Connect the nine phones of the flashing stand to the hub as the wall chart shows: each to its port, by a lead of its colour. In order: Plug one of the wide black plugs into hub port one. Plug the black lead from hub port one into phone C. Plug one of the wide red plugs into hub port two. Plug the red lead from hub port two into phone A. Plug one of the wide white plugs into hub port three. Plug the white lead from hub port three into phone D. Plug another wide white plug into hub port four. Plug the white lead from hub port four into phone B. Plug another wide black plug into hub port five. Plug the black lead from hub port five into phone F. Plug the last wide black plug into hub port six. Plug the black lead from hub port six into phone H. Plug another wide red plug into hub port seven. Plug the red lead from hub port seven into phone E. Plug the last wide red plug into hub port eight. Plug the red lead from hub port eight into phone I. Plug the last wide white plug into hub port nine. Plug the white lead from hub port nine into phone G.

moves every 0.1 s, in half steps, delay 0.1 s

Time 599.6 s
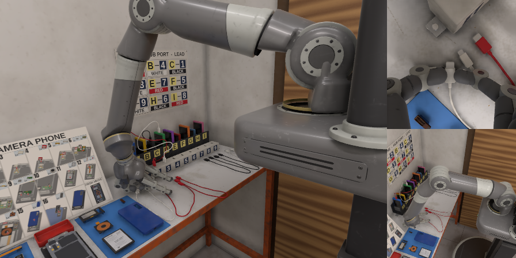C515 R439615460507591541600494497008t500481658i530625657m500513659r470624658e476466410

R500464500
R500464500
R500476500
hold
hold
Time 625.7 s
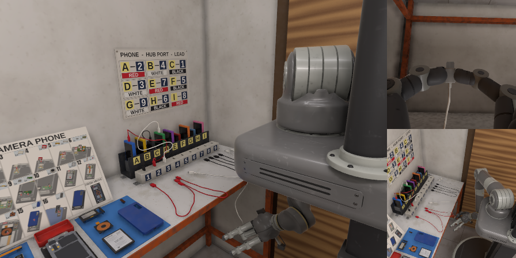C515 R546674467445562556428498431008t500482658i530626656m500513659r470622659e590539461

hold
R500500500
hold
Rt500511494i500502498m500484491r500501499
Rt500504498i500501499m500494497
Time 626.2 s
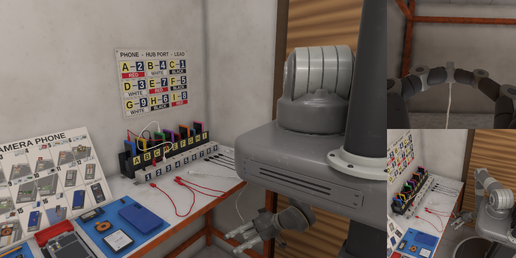C515 R547674468445562556428498431008t500482658i530626656m500513659r470622659e590538461

Rt500499500i500501500m500501500r500501500
Rt500497500m500502500
Rt500496500m500504500r500501499
Rt500493500m500508500
Rt500490500i500499501m500512500r500502498
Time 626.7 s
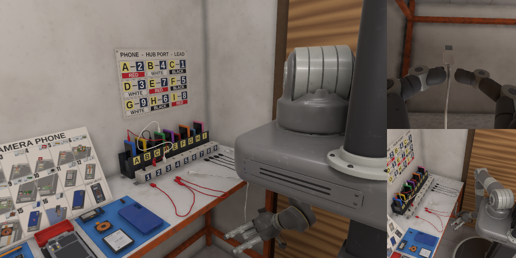C515 R547674468445562556428498431012t500480658i530626656m500515660r470622660e590538461

Rr500503497
Rr500504496
Rt500498500r500505496
hold
hold
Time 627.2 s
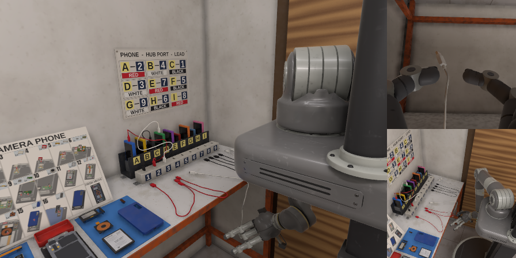C515 R547674468445562556428498431033t500471658i530625657m500527660r470621661e590538461

hold
hold
hold
hold
hold
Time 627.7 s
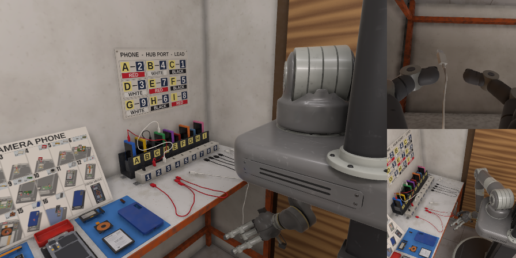C515 R547674468445562556428498431033t500470658i530625657m500527660r470625657e590538461

hold
hold
hold
hold
hold
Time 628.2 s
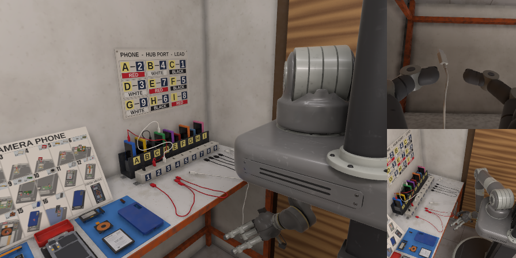C515 R547674468445562556428498431033t500470658i530625657m500527660r470625657e590538461

hold
hold
hold
R506500494t500503500m500499500r500499501
R511500490500498500500t500506498i500498502m500494498r500496503
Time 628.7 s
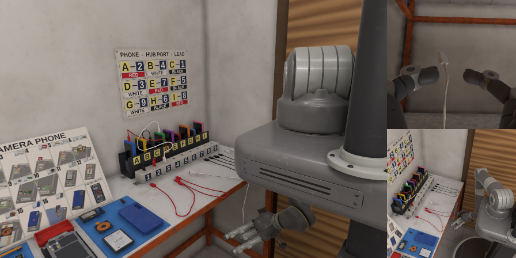C515 R547674468445562556428498431033t500470658i530625657m500527660r470625657e590538461

R513498487499492497500t500503500i500499500m500498500r500499501
R513498489497486493500t500505498i500497503m500493497r500496503
R509496496496480491500t500500501i500501499m500501501r500502498
R506494501495474490500t500501499i500502498m500497499r500499500
R502494501493470489500t500498501i500503497m500503502r500503497
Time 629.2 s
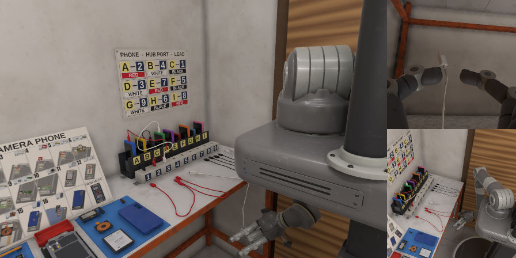C515 R551674466442565549435500424023t500475657i530622660m500522658r470622659e587535463

R502494501495470490500
R503496502495472490500
R503496502493472491500m500501501
R502496501496476495500
R502496501498484496500
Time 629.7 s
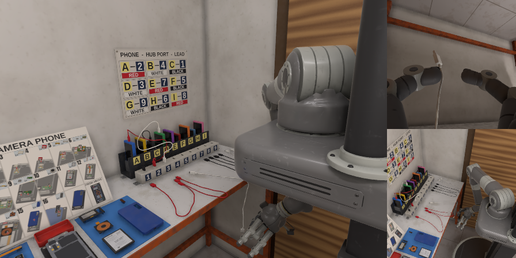C515 R551673465438573528459500409027t500474658i530625657m500524660r470624657e573529468

hold
hold
hold
R499502502504496498500
R497506505509492496500
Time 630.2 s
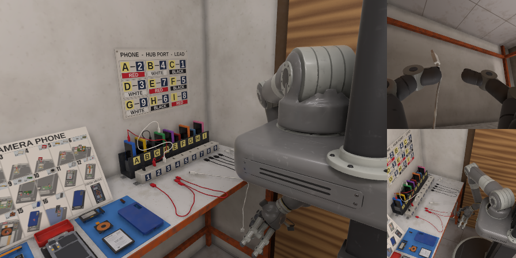C515 R552672465437574523466500406027t500474658i530625657m500524660r470624657e570527469

R495510509515488495500
R496514511520486493500
R496514514524484491500
R495516513524482491500
R495516513524482491500
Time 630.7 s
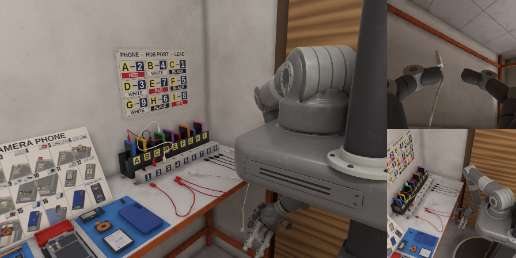C515 R551675468438574527478517404027t500474658i530625657m500524660r470624657e567531468

R495514513525484489500
R493514515522486490500
R489512514519488492500
R486508512513492494500
R484504511507496497500
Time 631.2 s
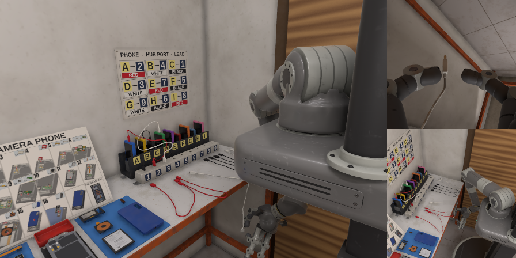C515 R549679472440573533495539408027t500474658i530625657m500524660r470624657e563536467

R485502510
R490500505
hold
hold
R500500500
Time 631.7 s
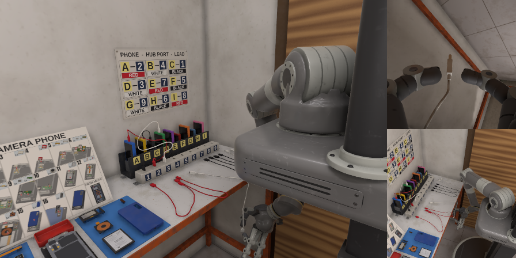C515 R545680474440572534497541409027t500474658i530625657m500524660r470624657e560536467

hold
Rt500505500m500496500
Rm500495500
Rt500505500m500495500
Rt500504500m500495500
Rm500495500
Rt500503500m500495500
Rt500503500m500495500
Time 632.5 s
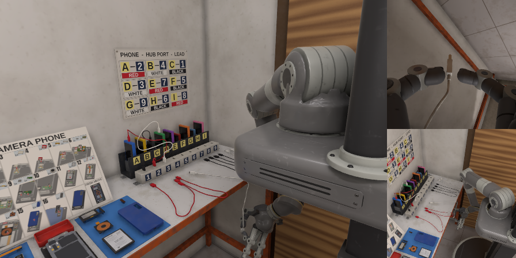C515 R545680474440572534497541409015t500479658i530625657m500518660r470624657e560536467

Rt500504500m500495500
Rt500504500m500495500
Rt500504500m500495500
Rt500501500m500498500
Rt500504497i500497503m500492495r500498502
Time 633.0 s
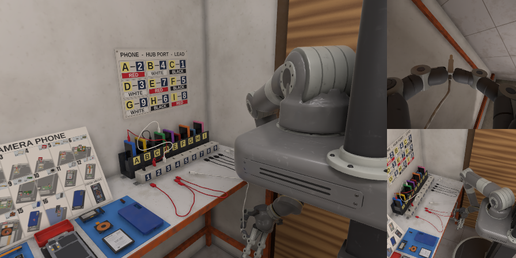C515 R545680474440572534497541409005t500483659i530625657m500511661r470624657e560536467

Rt500509493i500493506m500484489r500496504
Rt500513491m500479485r500493506
Ri500492506r500492506
Rt500513493i500492506m500479487r500492506
Ri500492506r500492506
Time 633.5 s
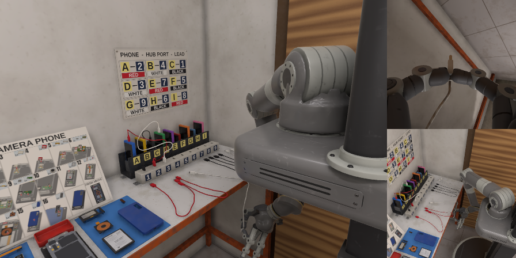C515 R545680474440572534497541409001t500485657i530618663m500510659r470618662e560536467

Ri500492505r500492505
Ri500492505m500478486r500492505
Ri500509493r500508494
Ri500512491r500512491
Rt500513492i500512491r500512491
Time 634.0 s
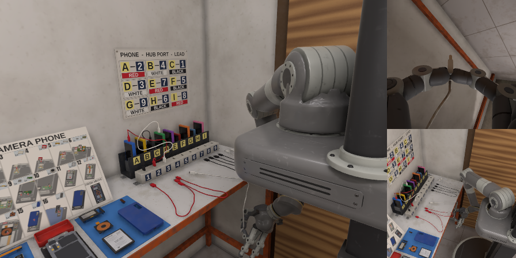C515 R545680474440572534497541409001t500485657i530608669m500510660r470609668e560536467

Ri500510492r500508494
hold
Ri500505495r500503497
Ri500503497r500503497
hold
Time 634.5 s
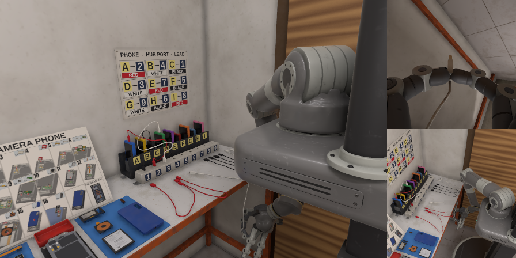C515 R545680474440572534497541409001t500485657i530624657m500510660r470623658e560536467

hold
hold
R501488498
R505476496
R509462493
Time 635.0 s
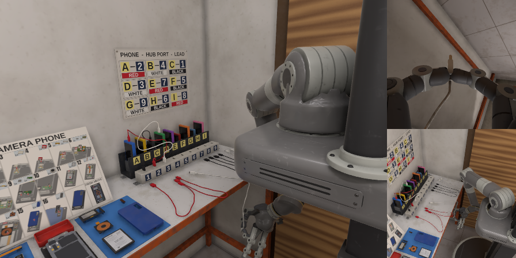C515 R546678474440572534497541409001t500485657i530626655m500510660r470626656e560535467

R511452490
R512448488
R511448490
R511446490
R512446488
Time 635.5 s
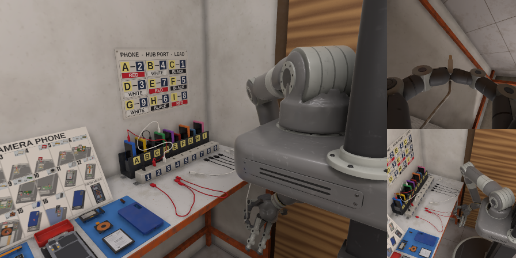C515 R549664471441573535497541409001t500485657i530626655m500510660r470626655e561524470

R512448488
R509448489
R509448489
R511450490
R510460492
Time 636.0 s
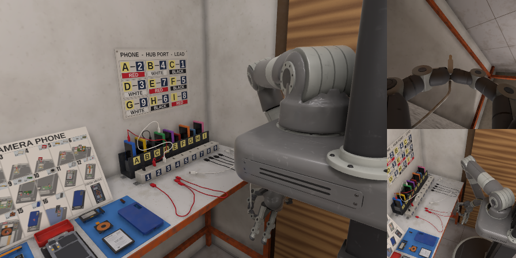C515 R552649468441573534497541409001t500485657i530626655m500510660r470626655e562511471

R506472494
R502486497
Re507498500
R500500500
hold
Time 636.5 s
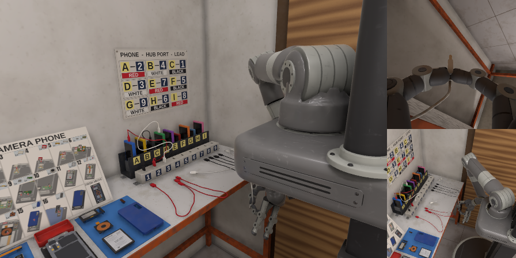C515 R553644467440572534497541409001t500485657i530626655m500510660r470626655e562505471

hold
hold
hold
R500492500
R500476500e502474501
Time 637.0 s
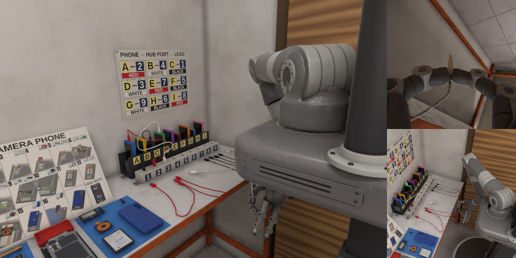C515 R553644467440572534497541409001t500485657i530626655m500510660r470626655e563505471

R500460500e500460500
R500452500e500452500
R500452500e500450500
R500456500e500456500
R500468500e502466501
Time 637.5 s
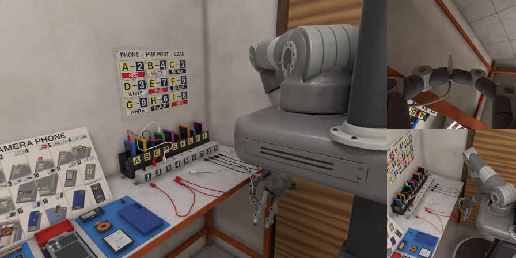C515 R553632467440572534497541409001t500485657i530626655m500510660r470626655e563494471

R500484500
hold
hold
hold
hold
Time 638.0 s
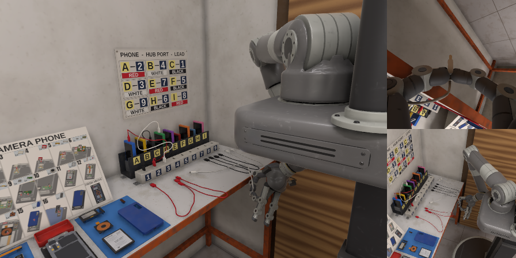C515 R553629467440572534497541409001t500485657i530626655m500510660r470626655e563490471

hold
hold
R500488500
R500474500
R500456500
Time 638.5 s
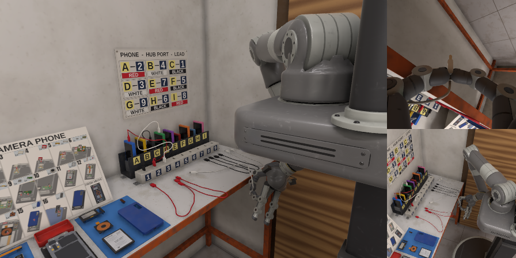C515 R553627467440572534497541409001t500485657i530626655m500510660r470626655e563489471

R500442500
R499430502498502499500
R497428501496504500500
R498442499493510500500
R498460499488516500500
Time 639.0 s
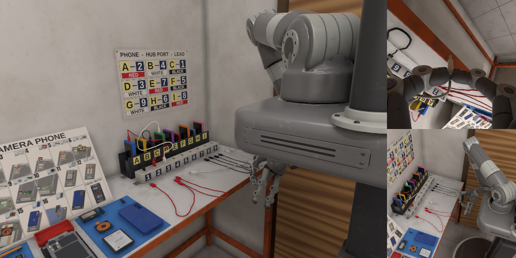C515 R553610467442574534495539408001t500485657i530626655m500509660r470626655e560471469

R498476499482522499500
R497488498479526499500
R497494498479528499500
R498494499480530498500
R496494500480530498500
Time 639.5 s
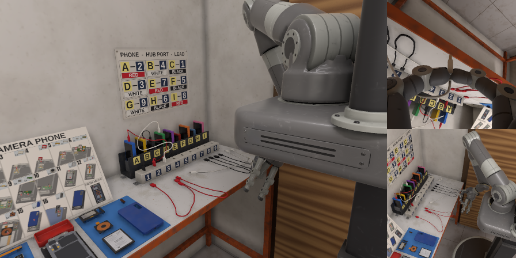C515 R552605466451580534473523407001t500485657i530626655m500509660r470626655e555459465

R497494498480530498500
R498494499481530496500
R497496498483532497500
R497496498483532497500
R497494498483532497500
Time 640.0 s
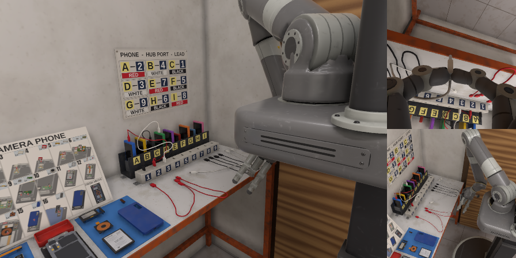C515 R552604466463587532445508417001t500485657i530626655m500509660r470626655e551451462

R497494498486532496500
R497494498486532496500
R497494498486534496500
R496494500489534496500
R497496498489534496500
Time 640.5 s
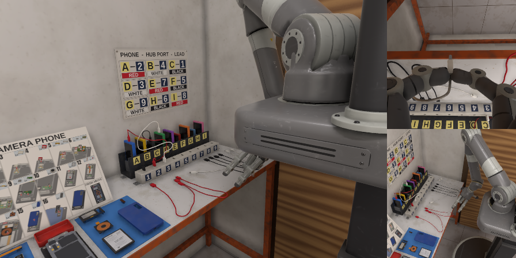C515 R551602465476592530422499438001t500485657i530626655m500509660r470626655e546444457

R497496498489534496500
R497494498490534497500
R497494498491534495500
R497494498491534495500
R496490500493532496500
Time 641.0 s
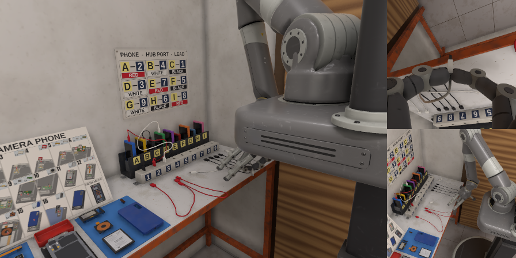C515 R551601465489596527405498468001t500485657i530626655m500509660r470626655e541438453

R497474501493528496500
R497456501493522496500
R497434501495512497500
R496416502495506497500
R496402502494502499500
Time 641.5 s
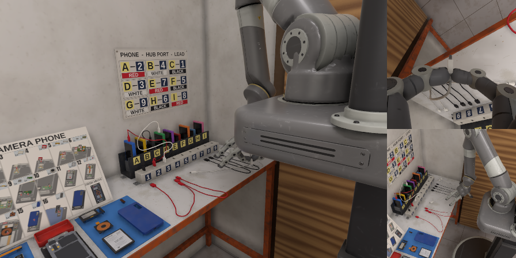C515 R550589465497597523401500488001t500485657i530626655m500509660r470626655e540426442

R495396504493500500500
R499400506494498499500e583426412
R501406505494498499500e569442413
R499406506e550454409
R495402504493498500500e533460403
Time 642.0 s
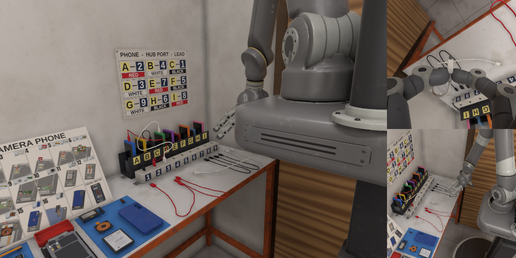C515 R549561466498598518401501488001t500485657i530626655m500509660r470626655e558404417

R494400506493498500500
R492406509493498500500
R491412511
R492414509496498500500
R492416509496498500500
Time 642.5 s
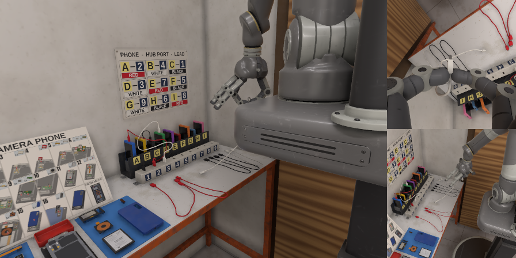C515 R547535467498599514401500487001t500485657i530626655m500509660r470626655e561396391

R491418511496496500500
R487428518496496500500
R478440524497496501500
R466460533500492500500
R456480539502490501500
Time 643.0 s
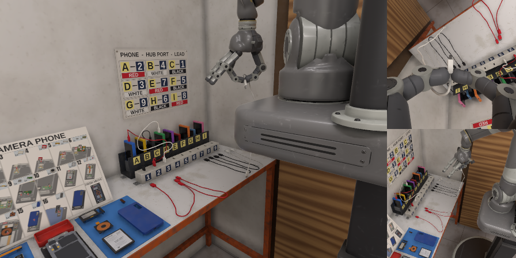C515 R543515471498599512401500483001t500485657i530626655m500509660r470626655e558395380

R465492531502492501500
R486498515
hold
R501498498502500501500
hold
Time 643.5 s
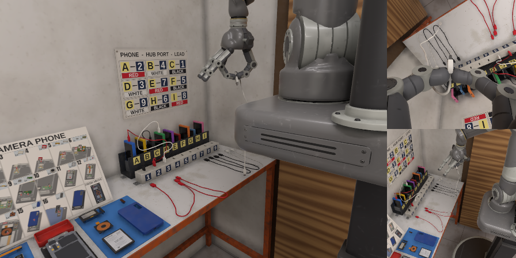C515 R537513476497599512402500478001t500485657i530626655m500509660r470626655e558395385

hold
hold
R472506523504494500500
R443512548506490501500
R432520555508488502500
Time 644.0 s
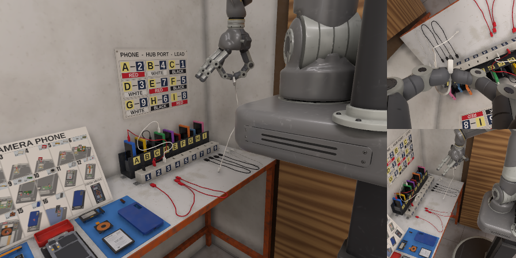C515 R533514480496599514403500476001t500485657i530626655m500509660r470626655e558395386

R435524550510486503500
R440536538513488505500
R439552531515488507500
R441568525519488507500
R444580520521490508500
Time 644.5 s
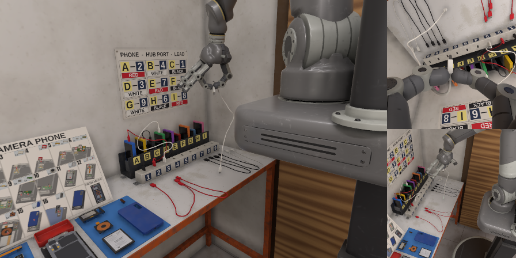C515 R515525492491597523407500464001t500485657i530626655m500509660r470626655e557399403

R446584512520490510500
R449582511520490510500e465526551
R460568509518492509500e455522536
R470550503515494507500
R477538503513496505500
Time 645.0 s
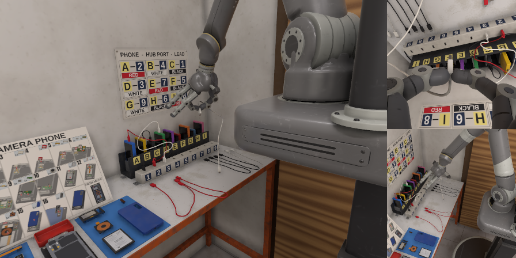C515 R501546496481591538410499457001t500485657i530626655m500509660r470626655e549406417

R478538505510496506500
R475542506512496507500
R473548510515496507500e408534505
R469552509519494507500e408544510
R468556514518494509500e414554518
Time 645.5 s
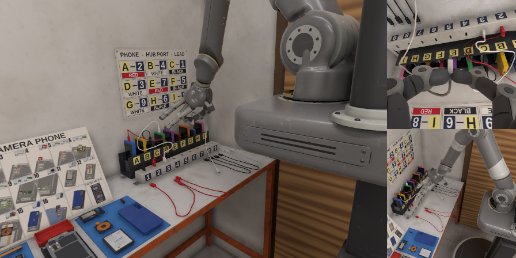C515 R493558498474585547412499453001t500485657i530626655m500509660r470626655e529412420

R465566519517492510500e421566534
R461574523515488509500e440576550
R461574526508482507500e472572562
R465568528497480505500e504562568
R471560529491480504500e524552568
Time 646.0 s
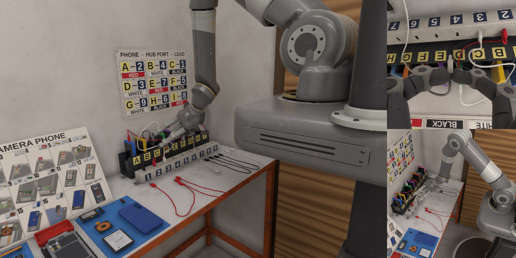C515 R482577504462577551418498442001t500485657i530626655m500509660r470626655e512430432

R470552531490480501500
R470544531490486501500
R471540529493492500500
R473536526
R476532521
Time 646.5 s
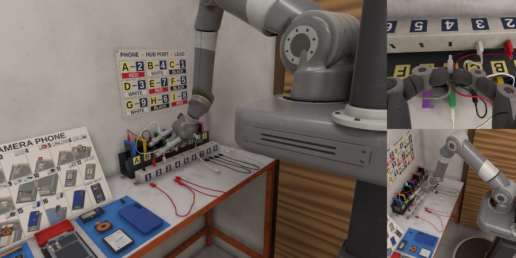C515 R473591512456581539427492433001t500485657i530626655m500509660r470626655e518444447

R481526516
R488522512
R494514506
R496508502
hold
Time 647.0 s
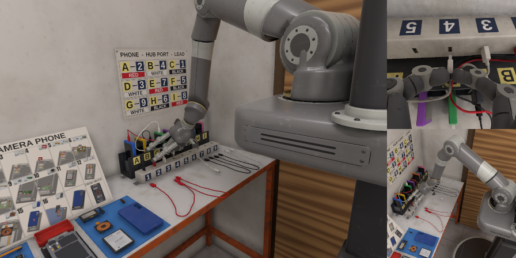C515 R469597515455581539427492432001t500485657i530626655m500509660r470626655e516451450

hold
hold
hold
hold
hold
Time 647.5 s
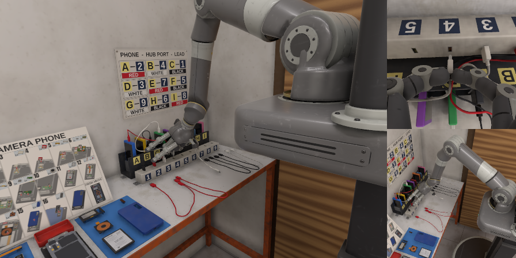C515 R469597516455581539427492432001t500485657i530626655m500509660r470626655e516452451

hold
hold
hold
hold
hold
